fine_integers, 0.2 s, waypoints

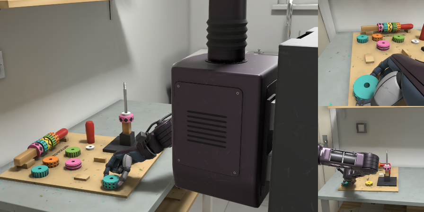R 443 -172 30, 17 62 -77, 96 -26 0, 29, tips 12 10 105, 12 67 105, 5 36 59, -9 34 53, -18 33 48. Base. Camera -188 607 541, 50 -82 -29, -86 -51 -2
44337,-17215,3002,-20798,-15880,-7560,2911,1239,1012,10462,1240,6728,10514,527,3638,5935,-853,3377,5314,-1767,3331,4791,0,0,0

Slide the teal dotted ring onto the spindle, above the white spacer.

44682,-17874,5688,-21253,-15421,-7726,1380,1342,2533,10260,1350,5376,10315,527,3639,5726,-853,3377,5120,-1774,3332,4614,7,-21,1
